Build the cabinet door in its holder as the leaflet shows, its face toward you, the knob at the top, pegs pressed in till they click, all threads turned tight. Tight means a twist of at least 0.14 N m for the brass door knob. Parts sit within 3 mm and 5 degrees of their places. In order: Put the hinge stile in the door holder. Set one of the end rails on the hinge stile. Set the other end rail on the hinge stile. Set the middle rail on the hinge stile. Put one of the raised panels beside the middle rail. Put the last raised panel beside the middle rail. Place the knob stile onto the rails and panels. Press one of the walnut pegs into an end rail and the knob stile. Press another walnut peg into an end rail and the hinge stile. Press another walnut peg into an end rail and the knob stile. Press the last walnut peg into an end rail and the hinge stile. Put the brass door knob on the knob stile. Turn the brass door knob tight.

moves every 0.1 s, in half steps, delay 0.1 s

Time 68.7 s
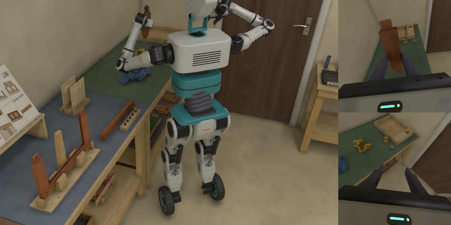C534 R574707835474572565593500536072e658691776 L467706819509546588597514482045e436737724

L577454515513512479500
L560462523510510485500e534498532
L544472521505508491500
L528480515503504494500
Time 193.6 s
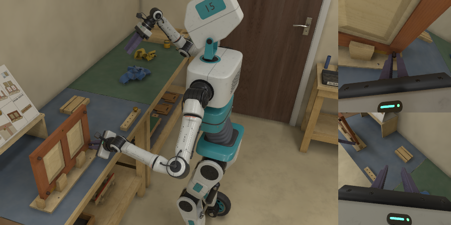C534 R443706708438574475462499592044e531714738 L406783589439552559526442578013e514750514

L486500502
L484500502
L481500504
L479500504498498502500
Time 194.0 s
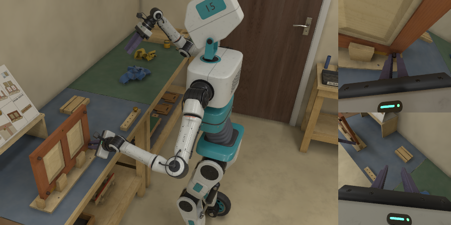C534 R443706708438574475462499592044e531714738 L405783590439553559526442577013e512750514

L484500502
hold
L488500501
L492500499
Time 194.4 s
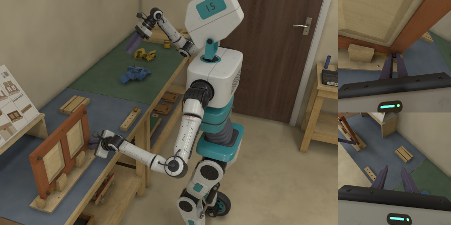C534 R443706708438574475462499592044e531714738 L405783590439553559526443578013e511750515

L496500500
L500500498
hold
L500500498
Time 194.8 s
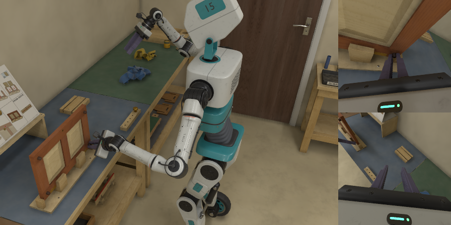C534 R443706708438574475462499592044e531714738 L405783590438553559526443578013e512750515

hold
hold
L500500498500500500515
hold
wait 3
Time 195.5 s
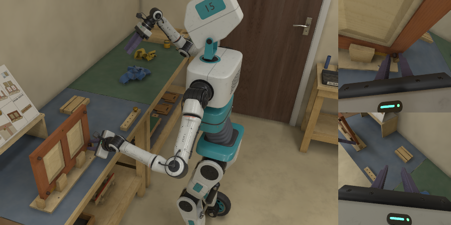C534 R443706708438574475462499592044e531714738 L405783589438553559526443578028e512750514

hold
R505494511 L511490491500500500520
R511488524 L525480479
R518480536 L537474474505500491500
R521476547 L547472481510502481500
